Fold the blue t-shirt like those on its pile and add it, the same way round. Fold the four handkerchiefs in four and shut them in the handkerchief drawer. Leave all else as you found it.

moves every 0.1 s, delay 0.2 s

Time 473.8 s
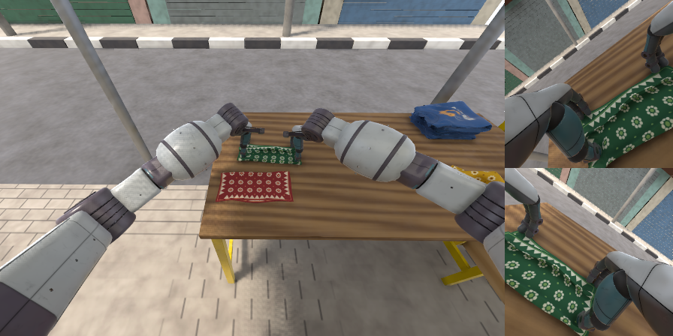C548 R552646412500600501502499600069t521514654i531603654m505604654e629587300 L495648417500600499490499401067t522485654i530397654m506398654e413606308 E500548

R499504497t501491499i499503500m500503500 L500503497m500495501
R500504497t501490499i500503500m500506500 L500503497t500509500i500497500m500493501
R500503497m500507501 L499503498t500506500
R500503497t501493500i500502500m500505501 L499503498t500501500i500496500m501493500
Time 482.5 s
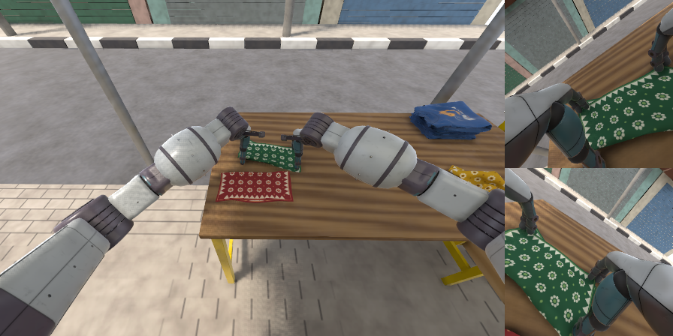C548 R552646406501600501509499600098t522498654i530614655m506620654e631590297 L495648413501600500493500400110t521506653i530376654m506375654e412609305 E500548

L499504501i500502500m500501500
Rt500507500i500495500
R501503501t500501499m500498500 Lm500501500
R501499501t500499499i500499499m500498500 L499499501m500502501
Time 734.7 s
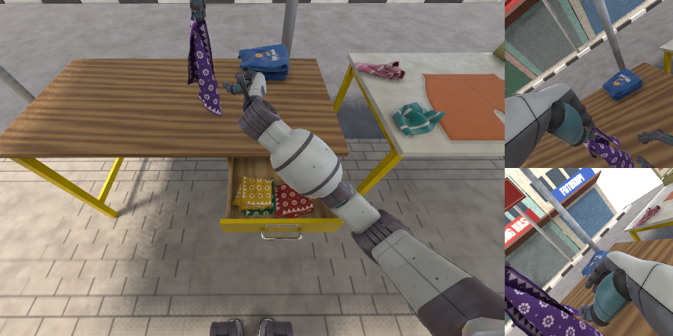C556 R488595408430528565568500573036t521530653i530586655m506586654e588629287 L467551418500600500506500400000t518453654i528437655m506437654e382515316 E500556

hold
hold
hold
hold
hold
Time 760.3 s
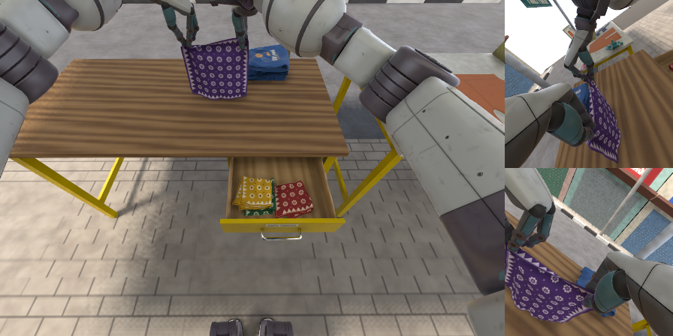C556 R494584453499599516488484598000t519548654i528563655m506561653e576556337 L444583448498600508407501464000t517452653i528437655m506434655e402540329 E500556

R502517483502500500500 L498518482501505501500
R503517483502500500500 L499518482500506500500
R502518483502500500500e517513492 L499517482500506500500
R503519483502500501500e516512493 L499519482500506501500
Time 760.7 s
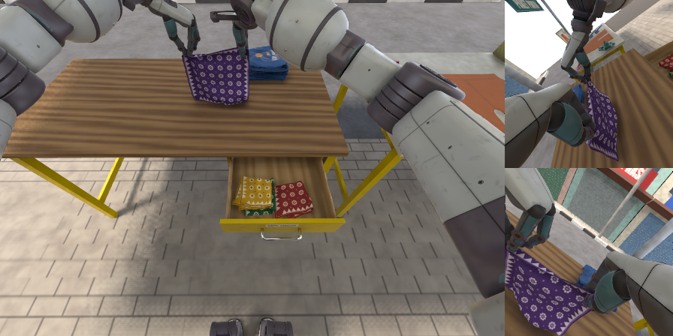C556 R494590447499598519488481597000t519548654i528563655m506561653e582562334 L444589442498599510404501471000t517452653i528437655m506434655e394544325 E500556

R503518483502500501500 L499518482501506501500
R503517483502500500500 L499518482501506501500
R502518483502500500500 L499518482500506501500
R502518483 L499518482500506501500
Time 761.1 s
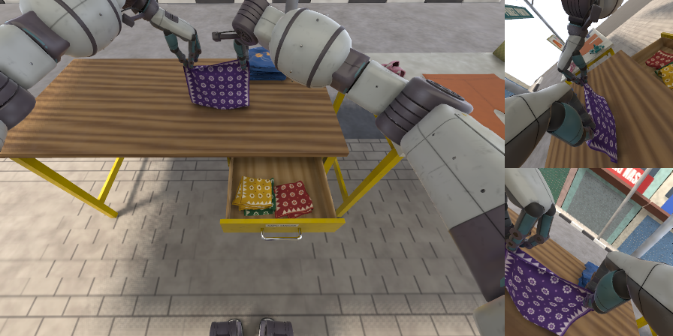C556 R495597440498597523488477597000t519548654i528563655m506561653e589567331 L445597435498599512402501480000t517452653i528437655m506434655e388549321 E500556

R503519483502500500500 L499518482500506501500e488506491
R502518483502500501500 L499517483501506501500
R502518482502500501500 L499517482501506501500
R503518483502501500500 L499519482500506501500
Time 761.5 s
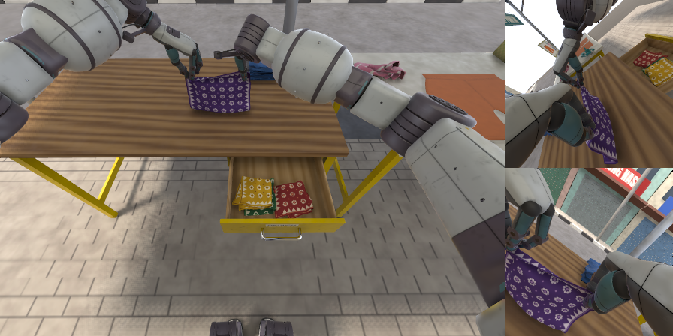C556 R496605434498597525488475596000t519548654i528563655m506561653e593573328 L445604428498599513401500488000t517452653i528437655m506434655e383553317 E500556

R502517483e510510492 L499518483500506501500
R502516484501500500500e510509492 L499518483500506502500
R502516484502500501500e510510491 L499517483500506502500
R503517484 L499516483500507502500
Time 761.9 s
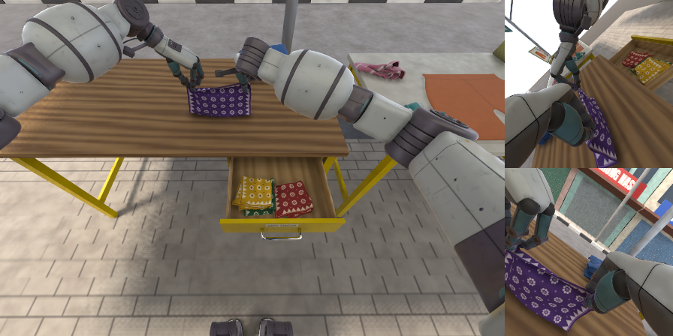C556 R496612426498596528489472595000t519548654i528563655m506561653e597579324 L446611421499599515400499497000t517452653i528437655m506434655e379556313 E500556

R502516484501500500500 L499517483500507501500
R502516484501500500500 L499518483500506501500
R502516484502500500500 L498518483500506502500
R502516484 L499517483500507502500
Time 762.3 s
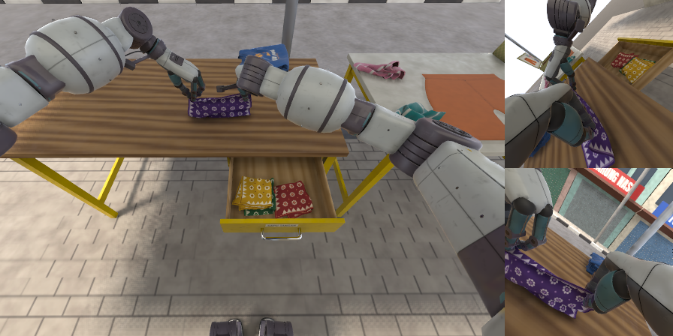C556 R496618420498595530489470595000t519548654i528563655m506561653e601583321 L446617415498599516400497507000t517452653i528437655m506434655e376559310 E500556

R502516484501500500500 L500517483500507502500
R503515484502500501500 L499517484500507502500e494502494
R502516484e509509491 L499517483500506502500
R502516484501500500500 L499517483500506502500
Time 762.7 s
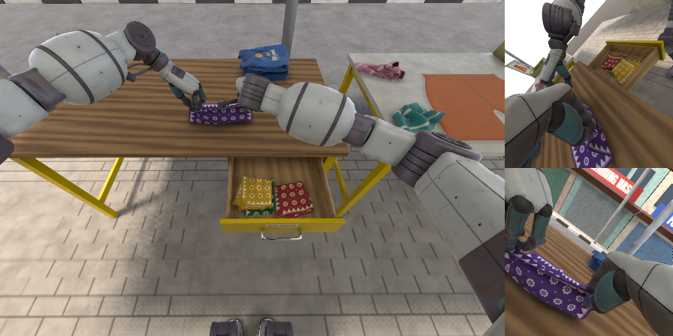C556 R497625413498595532488468594000t519548654i528563655m506561653e603588317 L447624408498598517402495517000t517452653i528437655m506434655e374562307 E500556

R502515485502500500500 L499517483500507501500
R502515485 L499516484500507501500
R502510490 L498510490
L498505496
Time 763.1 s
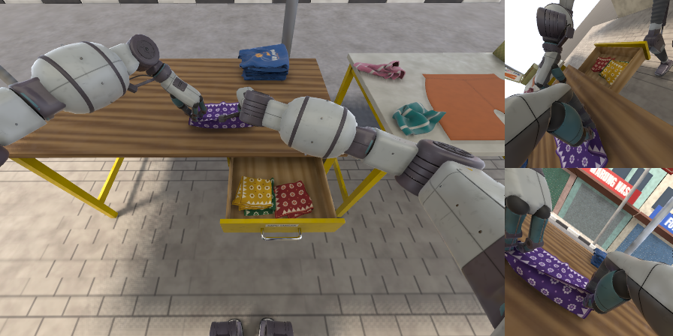C556 R497631407498594534488466593000t519548654i528563655m506561653e606592314 L447631401498598518404494526000t517452653i528437655m506435655e372564305 E500556

L498502499499500501500
hold
hold
hold
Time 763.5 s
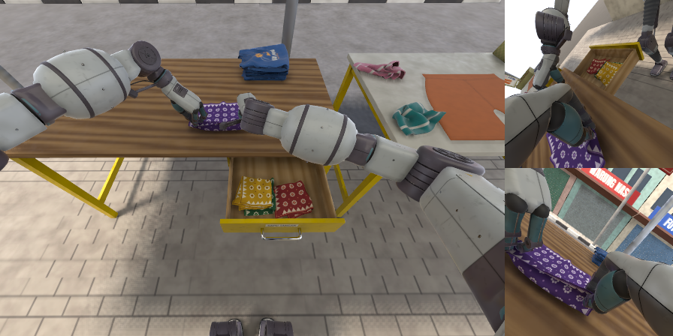C556 R498633404498594534488466593000t519548654i528563655m506561653e607594312 L447633399499598518405493530000t517452653i528437655m506435655e371565304 E500556

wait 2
R501504494501500500500 L498506493500501501500
R501508488502500501500 L499511487
R501511484 L499514483500502501500
R501510485502500500500e506506492 L499512483500502501500
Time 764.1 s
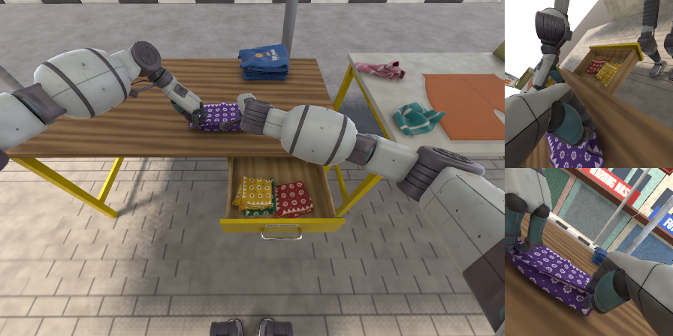C556 R498634404498594534488466593000t519548654i528563655m506561653e607594311 L447634398499598518405493530000t517452653i528437655m506435655e371565303 E500556

R501511485502500500500e505506492 L500513482500502501500
R501511485e505507491 L500513483500502501500
R502510484503501501500e506509490 L500512483
R501507484505500501500 L500510483501500501500
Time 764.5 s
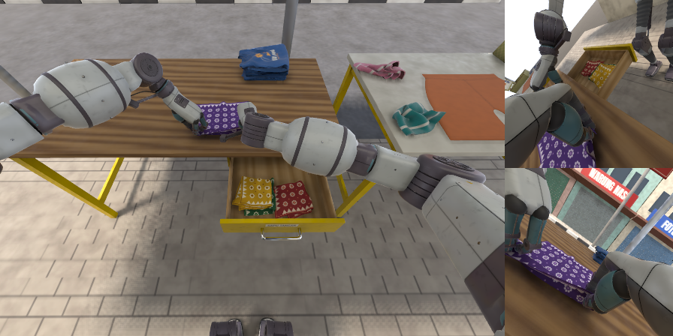C556 R498638398498593537488463592000t519548654i528563655m506561653e609598308 L448639391498598519406492533000t517452653i528437655m506435655e368567300 E500556

R501507484505500501500 L500510481502500501500
R501506485505500501500 L499508482502500500500
R501504489 L499505489501500500500
hold
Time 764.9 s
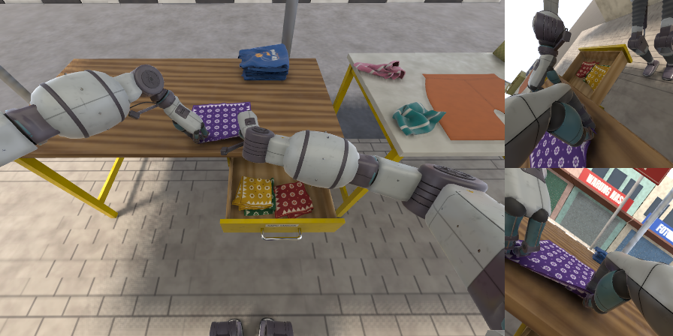C556 R498642391497591542489458590000t519548654i528563655m506561653e611601304 L448643384498598521406491534000t517451653i528437655m506435655e364569295 E500556

hold
R501501501500500500500
hold
R500500498t505528489i501482492m500494497 L498501498t507473490i501518492m501510495
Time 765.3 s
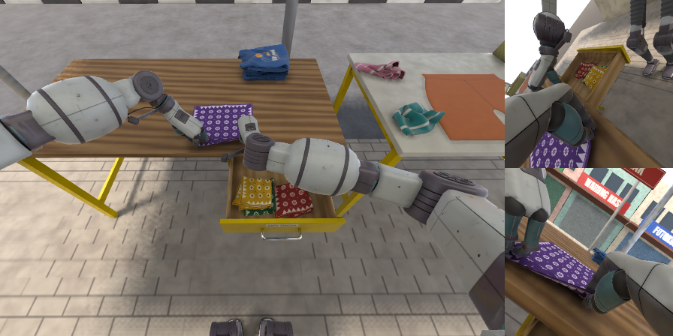C556 R498643389497590544489456589000t519548654i528563655m506561653e612603302 L448644382498598522406491534000t517451653i528437655m506435655e363569293 E500556

R501499496t503517494i501494498m500501499 L497501497501499500500t506484494i501508496m500504497
R502499495500500500500t503507498i502503500m500504501 L496501497t505495499i502500499m500500499e495496496
R502498495t503498499i503510501m500509501 L495501497t505504500i503492500m500495499
R501498494t502500500i502503499m500504502 L494500496t505501500i502497499m500499499
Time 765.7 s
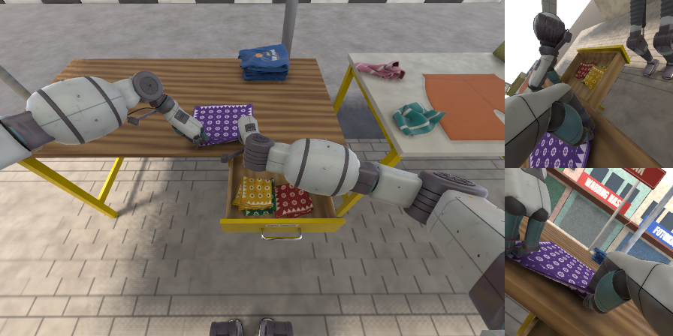C556 R498643388497590544489456589000t519548654i526563655m506561653e612603302 L448645381498597522406491534000t516451653i526436655m506434655e362569292 E500556

R501498494t501496500i501504498m500506501 L493501494t504505500i501494499m500496499
R501498494i501500499m500502500 L492500493t502502500i501498500m500498500
R501498494t500495500i500504500m500505500 L491500493t500505500i500495500m500495500
R501498494t500492500i500507501m500507500 L490500493
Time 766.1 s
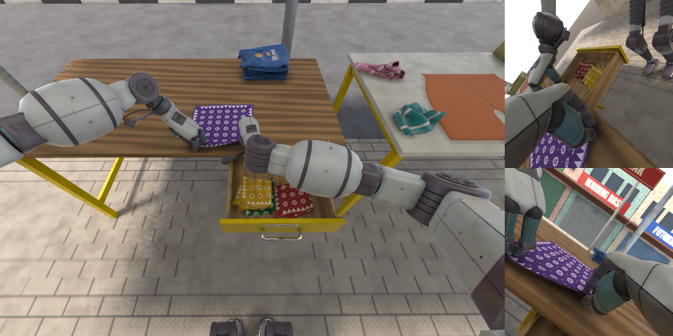C556 R499642386497590544489456589001t522548653i530569654m506569655e614603301 L446645380498597523406491533002t522453653i530431654m506431654e360568290 E500556

R501497495t500490500i500510500m500510500e502497501 L490499492t499506500i499494500m500494500
R501495496t500489500i500511500m500511500 L489496491t500503500i500497500m500498500
R501491495t500491500i500509500m500509500 L489492492t500505500i500495500m500495500
R501488494 L490488493t500503500i500498500m500497500
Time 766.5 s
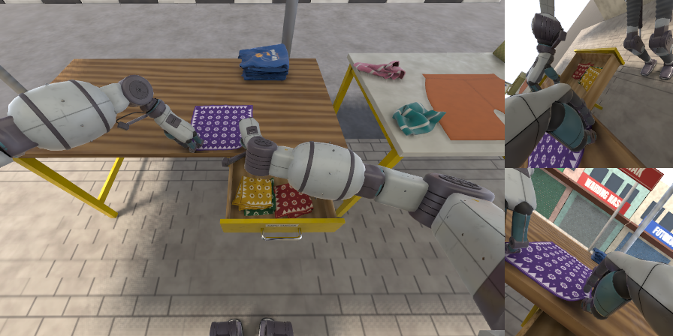C556 R500641383497590544489456589016t522540653i530576655m506577655e615603300 L442645376498597523406490533013t522458653i530426654m506425654e357567287 E500556

R502485495 L493483495t500506500i500495500m500494500
R502485496 L496480496t500505500i500495500m500495500
R501486496e502493504 L496481497
R500489496 L496485498
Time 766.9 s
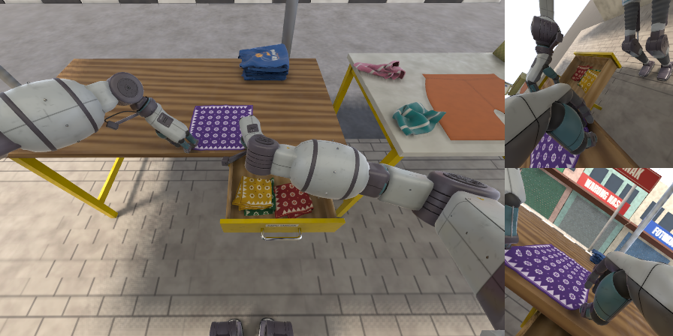C556 R500636381497590544489456589033t521532653i530585655m506585655e616602300 L438640373498597523406490533022t521463653i530421654m506420654e354564283 E500556

R500493498 L498492499
hold
hold
hold
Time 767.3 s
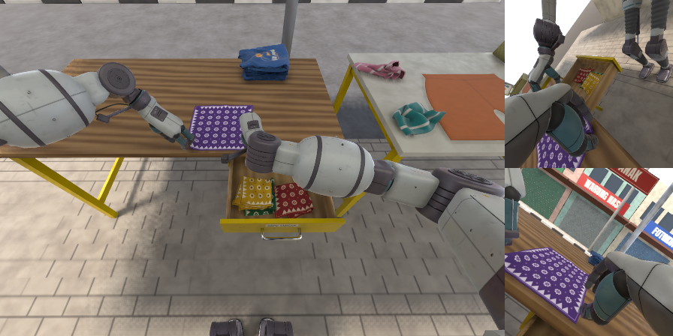C556 R501632380497590544489456589034t521531653i530585655m506585655e617600301 L436634372498597523406491533030t521467653i530417654m506417654e352562282 E500556

hold
R499499503498500500500t500499500i500501500m500501500 L501498503499494500500t500503500i500498500m500498500e499495501
R499497506497500500500t500497500i500502500m500502500 L501496506498487499500t500504500i500496500m500496500
R499496509496500500500 L500495508498484499500
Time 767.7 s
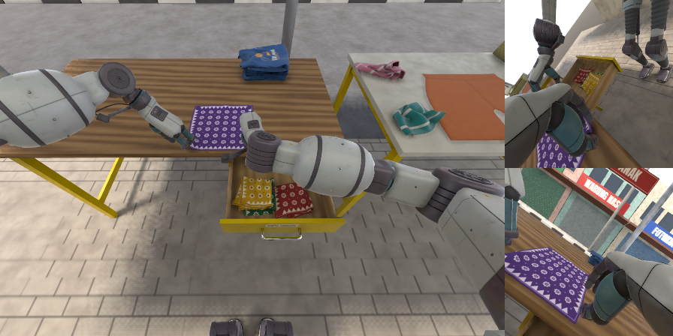C556 R501632380497590544489456589034t521531653i530585655m506585655e617600301 L436634372498597522406491533030t521467653i530417654m506417654e352562282 E500556

R499497508496500500500t500498500 L500496508498484499500
R499497508496501500500 L501496508498485499500
R500497508496501500500 L500496508498485499500
R500497509496500500500 L500496508498484498500
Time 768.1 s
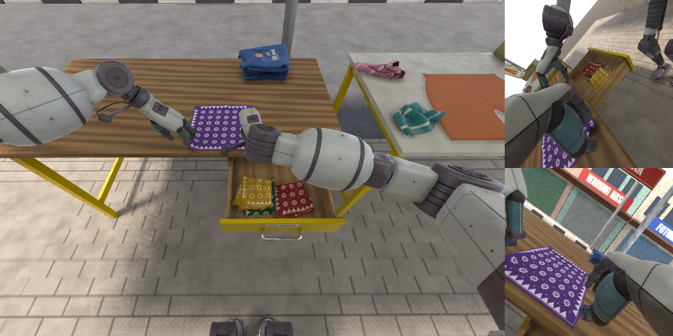C556 R500630383497592539489461591038t521529653i530587655m506587655e616598303 L437632375495598519401492513037t521470653i530413654m505413654e352560281 E500556

R500497508496500500500 L500495508498484499500
R499497508496500500500e496492507 L501496507498485499500
R499497508496500500500e496491508 L501495507498485499500
R499497509496500500500 L500496508498485499500
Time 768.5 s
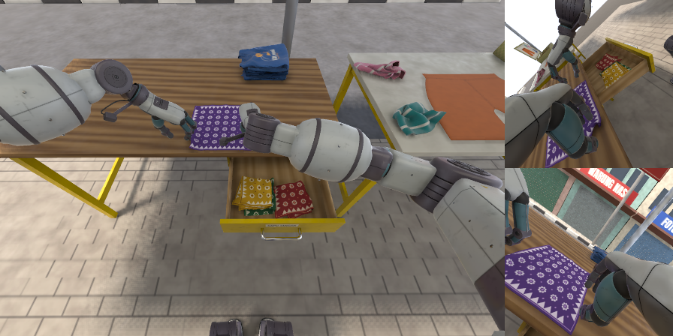C556 R500629386497594534489466594038t521529653i530587655m506587655e614596306 L437630378493599513401494491038t521471653i530413654m505413654e351560281 E500556

R499498508495500500500 L500496508498484499500
R500497508495501500500 L501495508499484499500e499494500
R500497508496501500500 L501496508499485499500e499494500
R500499509497500500500 L501499509499485498500e500497501
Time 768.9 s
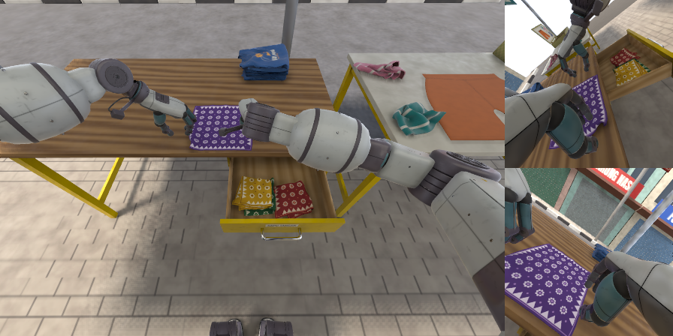C556 R500629389498596528490472596038t521529653i530587655m506587655e612593309 L437629381491599508405494469038t521471653i530413654m505413654e351559281 E500556

R499502509496500500500 L502503511499484498500
R498502510496501500500 L503503513500484498500
R498502511497501500500 L503503513501484498500
R498502510497501500500 L503504512501484498500
